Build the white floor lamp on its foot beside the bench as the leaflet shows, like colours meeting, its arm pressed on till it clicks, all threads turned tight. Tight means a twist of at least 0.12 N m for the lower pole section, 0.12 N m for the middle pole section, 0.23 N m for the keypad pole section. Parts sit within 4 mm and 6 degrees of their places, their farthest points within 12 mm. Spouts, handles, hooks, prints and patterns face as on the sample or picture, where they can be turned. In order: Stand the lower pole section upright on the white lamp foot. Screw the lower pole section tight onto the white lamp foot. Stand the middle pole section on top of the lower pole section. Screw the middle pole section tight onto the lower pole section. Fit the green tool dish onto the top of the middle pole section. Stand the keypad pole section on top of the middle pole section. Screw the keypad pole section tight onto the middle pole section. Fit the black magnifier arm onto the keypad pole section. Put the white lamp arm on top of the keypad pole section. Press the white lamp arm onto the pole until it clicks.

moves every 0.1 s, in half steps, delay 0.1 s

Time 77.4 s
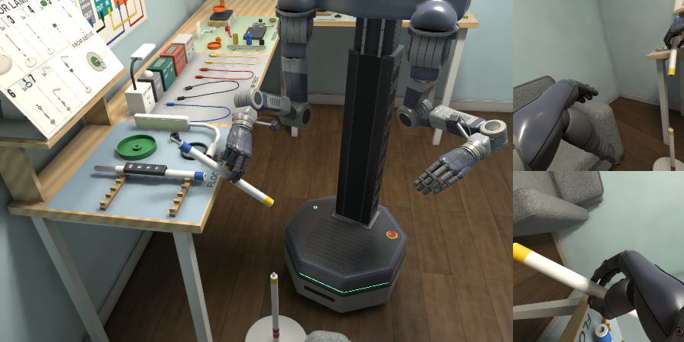C536 R478686498451581466525476406019t515529624i524563626m506563626r490543556l478542551e530689594 L611689488437577493553550568096t515512623i521394624m504394625r487393622l472396602e628682574

R559580521500502531500
R550578518500502528500
R542572515498502527500
R537570512499504526500
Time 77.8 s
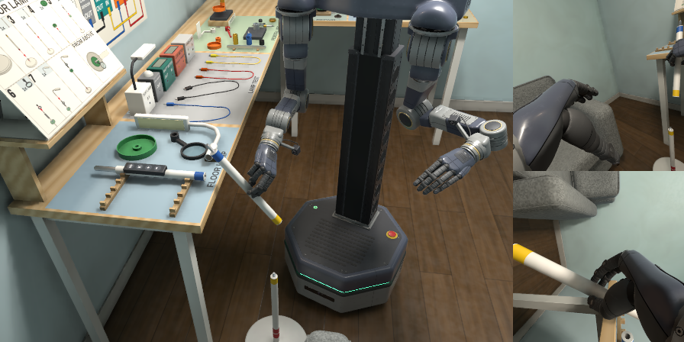C536 R491704502434567467529483406019t515529624i524563626m506563625r490543556l478542551e531687617 L611689488437577493553550568096t515512623i521394624m504394625r487393622l472396602e628682574

R532570511501504524500
R529570509499504523500
R526578509501506524500
R526586509501508527500
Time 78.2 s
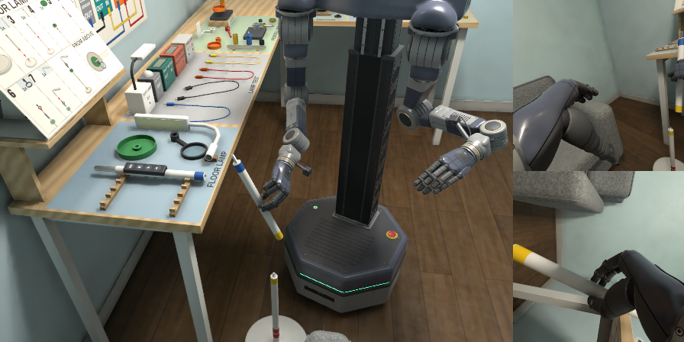C536 R498720505422554469530489405019t515529624i524563626m506563625r490543556l478542551e532686622 L611689488437577493553550568096t515512623i521394624m504394625r487393622l472396602e628682574

R522588508501510530500
R517588504501510530500
R512570502501508527500
R507546501502506523500
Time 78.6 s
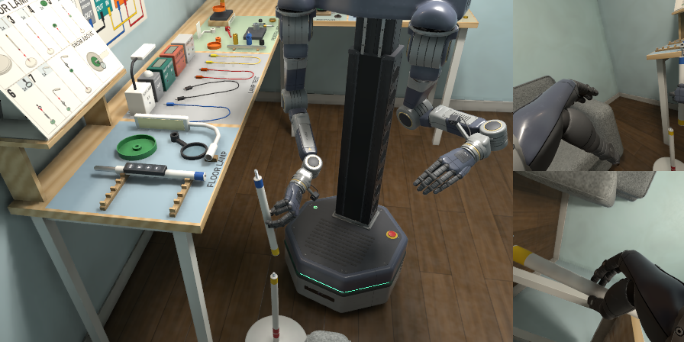C536 R502740506410536476524496403019t515529624i524563626m506563625r490543556l478542551e529688614 L611689488437577493553550568096t515512623i521394624m504394625r487393622l472396602e628682574

R502524501501506514500
hold
hold
hold
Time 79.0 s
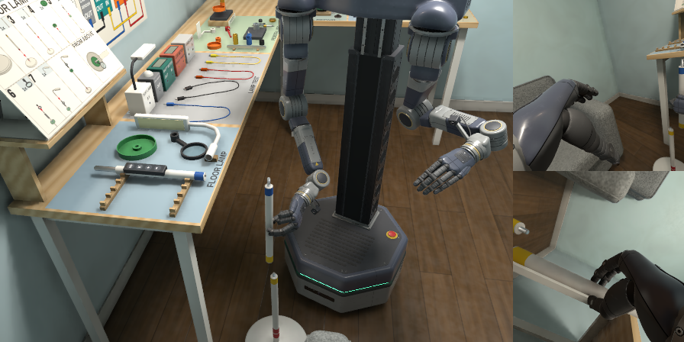C536 R503746506405525480521499402019t515529624i524563626m506563625r490543556l478542551e528689606 L611689488437577493553550568096t515512623i521394624m504394625r487393622l472396602e628682574

Rt501526490m500486493r500498501
Rr500497501
hold
Rr500497501
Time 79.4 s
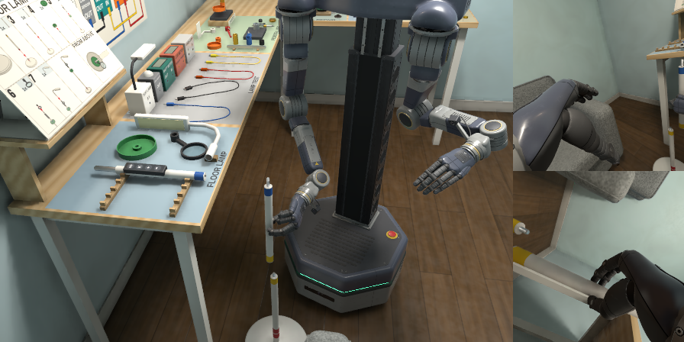C536 R503746506406526480521500402019t515529624i524563626m506563625r490541557l478542551e528689606 L611689488437577493553550568096t515512623i521394624m504394625r487393622l472396602e628682574

Rt501527490r500497502
R502498501
hold
hold
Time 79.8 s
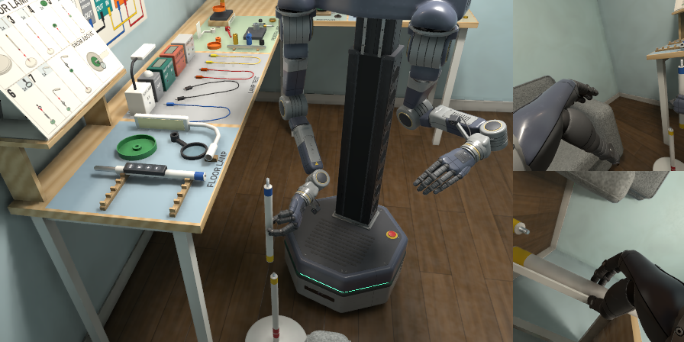C536 R503746506406526480521500402019t515529624i524563626m507563625r490538558l478542551e528689606 L611689488437577493553550568096t515512623i521394624m504394625r487393622l472396602e628682574

hold
hold
R502498494
R503498484
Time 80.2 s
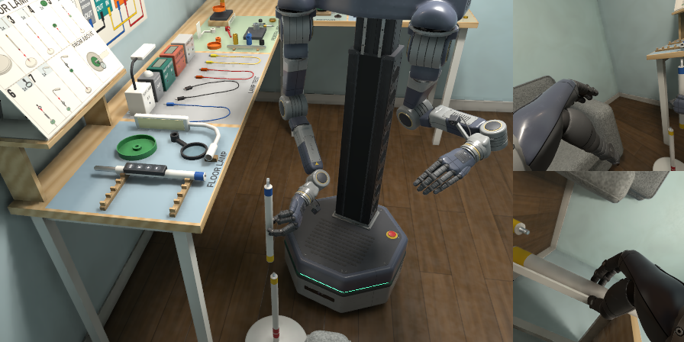C536 R503746506406526480521500402019t515529624i524563626m507563625r490537559l478542551e528689606 L611689488437577493553550568096t515512623i521394624m504394625r487393622l472396602e628682574

R506498471
R509500461501500498500
R511502459
R510504464
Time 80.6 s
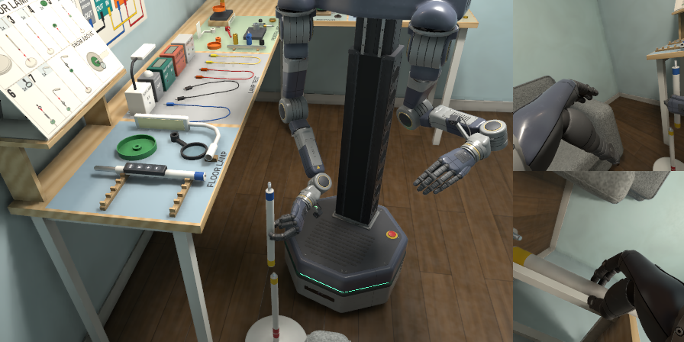C536 R504746500406526480521500402019t515529624i524563626m507563625r490537559l478542551e527689599 L611689488437577493553550568096t515512623i521394624m504394625r487393622l472396602e628682574

R506504474
R503504487
R501504496
R500504500
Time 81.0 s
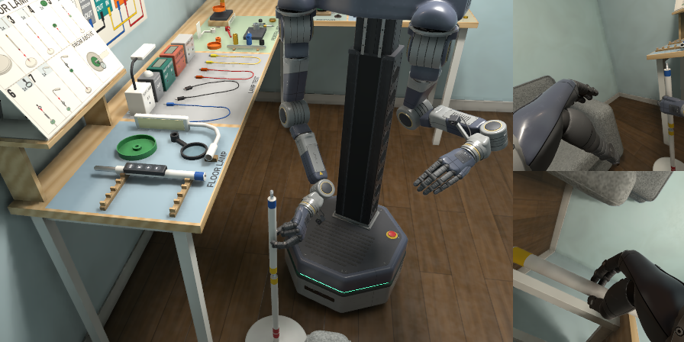C536 R505747494406526480521500402019t515529624i524563626m507563625r490537559l478542551e528688591 L611689488437577493553550568096t515512623i521394624m504394625r487393622l472396602e628682574

R500506503
R502508501
R502508501
R500506500
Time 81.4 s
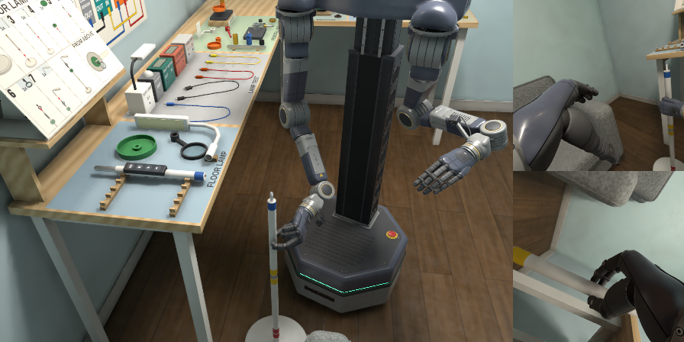C536 R505749494406527480521500402019t515529624i524563626m507563625r490537559l478542551e528688590 L611689488437577493553550568096t515512623i521394624m504394625r487393622l472396602e628682574

hold
R500500503
hold
R500498503
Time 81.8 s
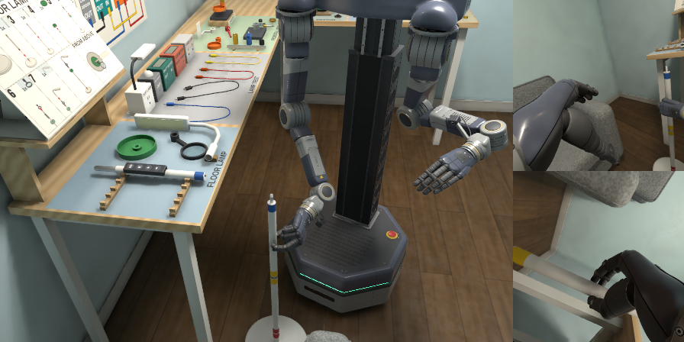C536 R505750494406527480521500402019t515529624i524563626m507563625r490537559l478542551e528688589 L611689488437577493553550568096t515512623i521394624m504394625r487393622l472396602e628682574

Rt501521493i498489496m499489495
R499502502t500507498i499496499m500496498
R499506502t500499500i500501500m500501500
Rt500498500i500502500m500502500
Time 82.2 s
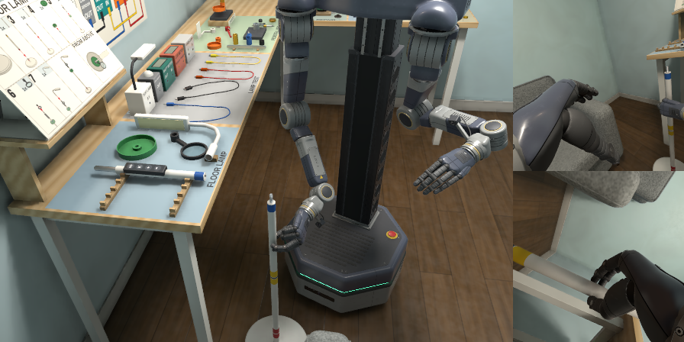C536 R505751494406527480521500402020t515528624i523563626m506563625r490537559l478542551e528688589 L611689488437577493553550568096t515512623i521394624m504394625r487393622l472396602e628682574

R503498503t500497500i500503500m500503500
R510496503t500497500i500504500m500504500
R516496506t500496500i500505500m500505500r500501503l500498504
R512496505t500498500m500504500l500499503
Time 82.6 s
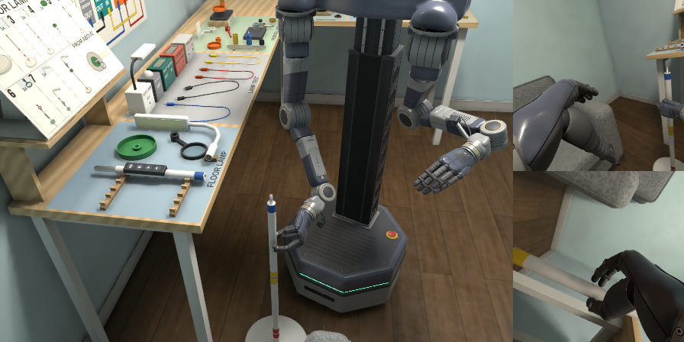C536 R507751494406527480521500402028t515525624i524567626m507567625r490537559l478542551e528688588 L611689488437577493553550568096t515512623i521394624m504394625r487393622l472396602e628682574

Rr500502505l501498506
hold
Rl500500503
Rr500500502l500500502
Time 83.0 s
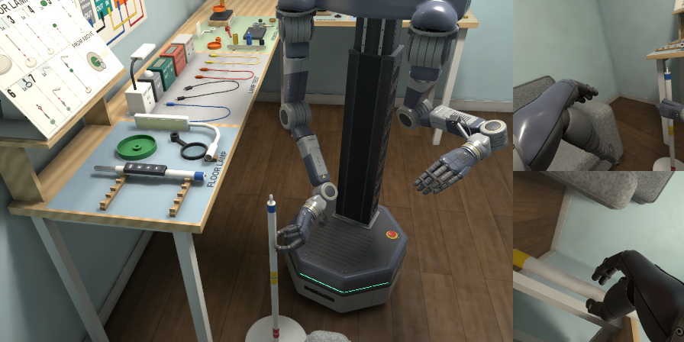C536 R508751494406527480521500402032t515523624i524570626m507570625r490539564l479540557e528688588 L611689488437577493553550568096t515512623i521394624m504394625r487393622l472396602e628682574

R500492503r500501502l500500502e503492505 L499490502e498492499
R500478503e503476505 L499476502e498476499
R499462502e500464503 L502462501e500464500
R499450502e498460509 L502452501e500460497
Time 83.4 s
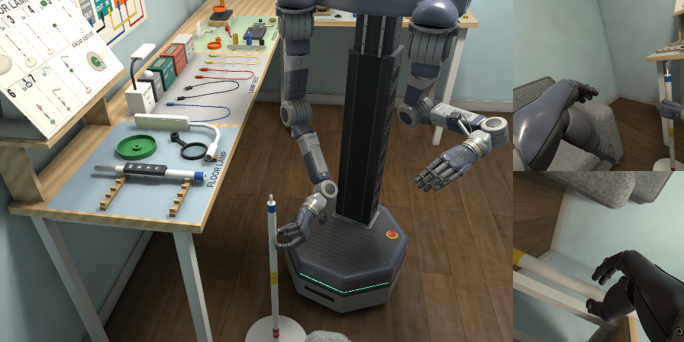C536 R508747494406527480521500402032t515523624i524570626m507570625r490540566l478540559e529686589 L611686488437577493553550568096t515512623i521394624m504394625r487393622l472396602e628680574

R500450503e499460510 L500450503e498462496
R499456502e499460504 L500456503e498460499
R500458500e499460502 L500458503e500460500
R500460500e500460500 L500460503e500460500
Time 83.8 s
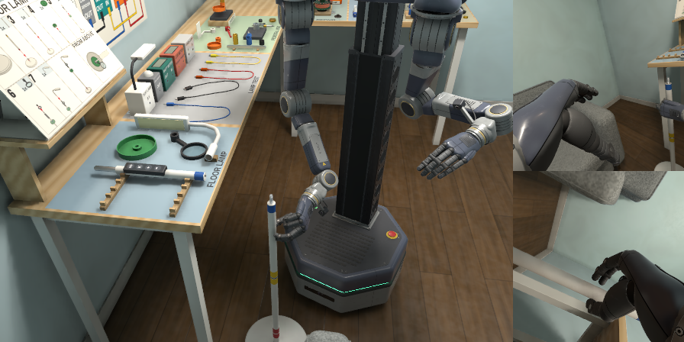C536 R508737494406527480521500402032t515523624i524570626m507570625r490540566l478540559e529677590 L611675488437577493553550568096t515512623i521394624m504394625r487393622l472396602e628671573

R502460501e500460500 L500460503e500460500
R502462501e498460499 L499462502e502460501
R499462502e500462500 L499462502e502460501
R499466502e500460497 L500466503e500460503
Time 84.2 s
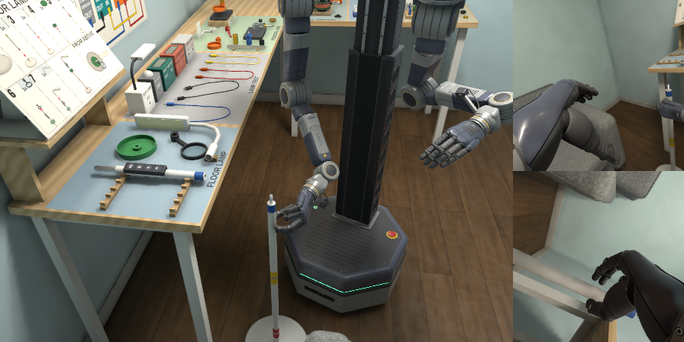C536 R508728494406527480521500402032t515523624i524570626m507570625r490540566l478540559e529668590 L611667488437577493553550568096t515512623i521394624m504394625r487393622l472396602e628662573

R502476501e501462490 L500478503e499462504
hold
hold
hold
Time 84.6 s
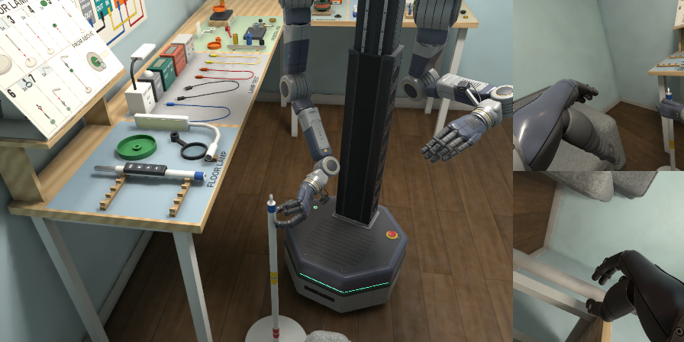C536 R508724494406527480521500402032t515523624i524570626m507570625r490540566l478540559e529661588 L611663488437577493553550568096t515512623i521394624m504394625r487393622l472396602e628655574

hold
L500496503
R500496503501498496500
R506482505502496488500
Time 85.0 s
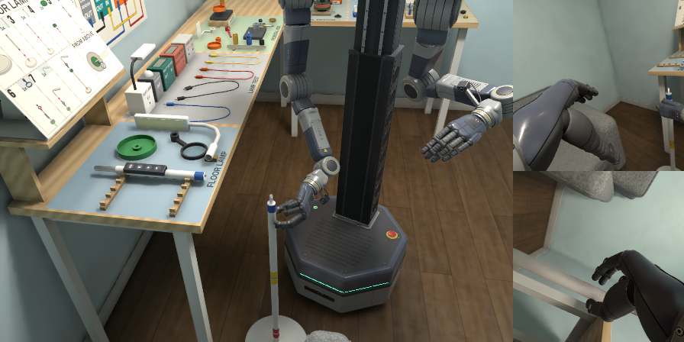C536 R508724494406527480521500402032t515523624i524570626m507570625r490540566l478540559e529661589 L611663488437577493553550568096t515512623i521394624m504394625r487393622l472396602e628656574

R508462506505494481500
R495438503508490475500
R482426503508488472500
R476442501508488472500
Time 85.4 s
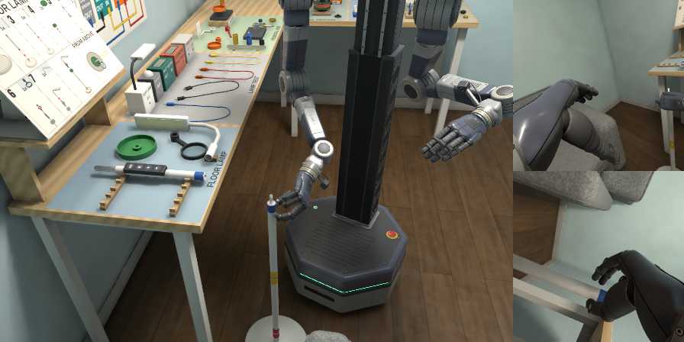C536 R508715495413543476527501404032t515523624i524570626m507570625r490540566l478540559e528662600 L611663488437577493553550568096t515512623i521394624m504394625r487393622l472396602e628656574

R476466498509486471500
R481482497510486469500
R490490499512486471500
R497494500512488471500
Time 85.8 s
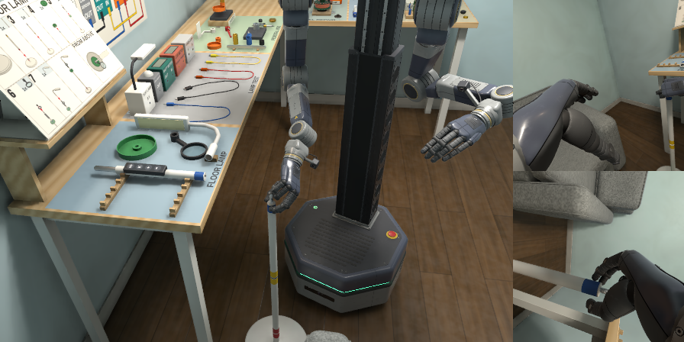C536 R504709494428563472537501407032t515523624i524570626m507570625r490540566l478540559e529662609 L611663488437577493553550568096t515512623i521394624m504394625r487393622l472396602e628656574

R499496502512488471500
R497496500513486472500
R497496500516486472500
R497498500516486472500
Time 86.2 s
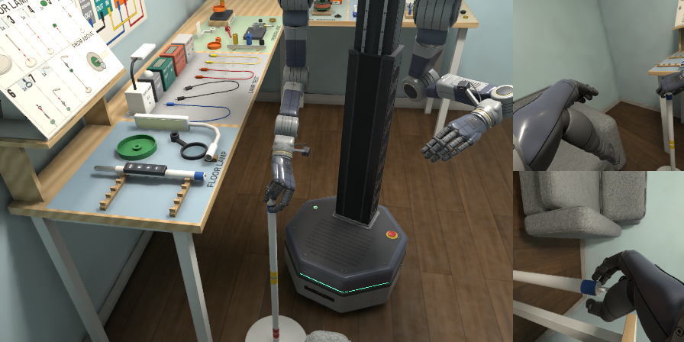C536 R504709494446580473545500411032t515523624i524570626m507570625r490540566l478540559e530662607 L611663488437577493553550568096t515512623i521394624m504394625r487393622l472396602e628656574

R500498500516486472500
R498496499517486470500
R497496500517486470500
R496496499518486473500
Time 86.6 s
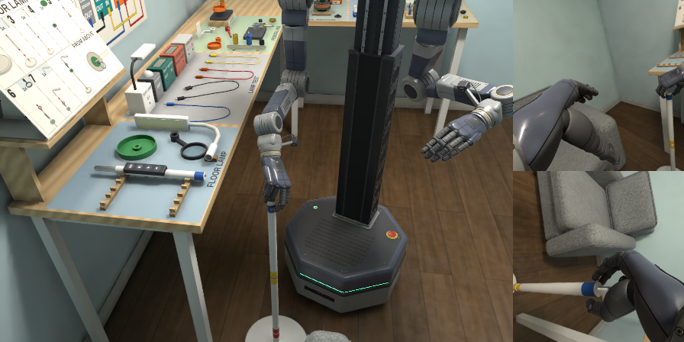C536 R504709494468593479555500416032t515523624i524570626m507570625r490540566l478540559e529662598 L611663488437577493553550568096t515512623i521394624m504394625r487393622l472396602e628656574

R497498497519488474500
R496498499520488473500
R496498499521488476500
R497496500518488479500
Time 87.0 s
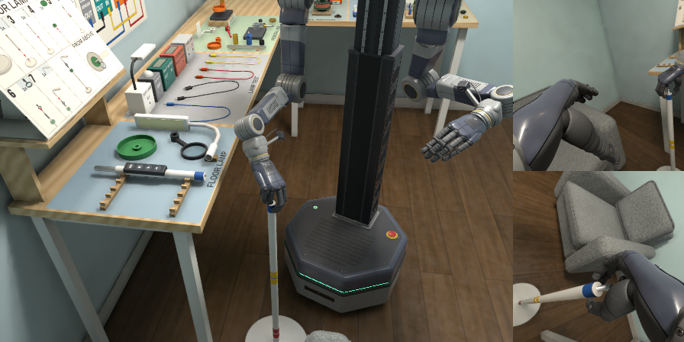C536 R504709494490599491563500422032t515523624i524570626m507570625r490540566l478540559e524661586 L611663488437577493553550568096t515512623i521394624m504394625r487393622l472396602e628656574

R497498500514488483500
R499498502509464492500
R499500502504436498500
R500500500500424500500
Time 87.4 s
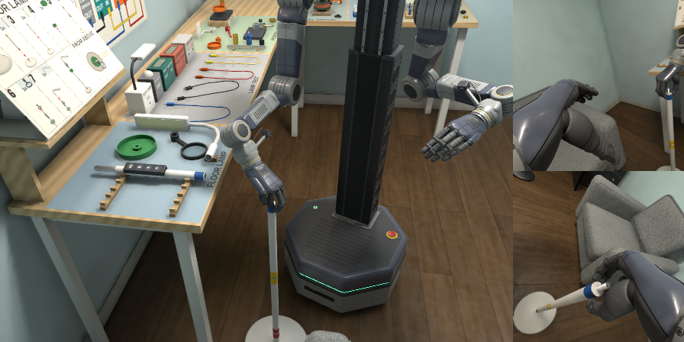C536 R504709494500600500579500438032t515523624i524570626m507570625r490540566l478540559e518657575 L611663488437577493553550568096t515512623i521394624m504394625r487393622l472396602e628656574

R500498500500426500500
R500498503500452500500
R500498503
R500498503500498500500
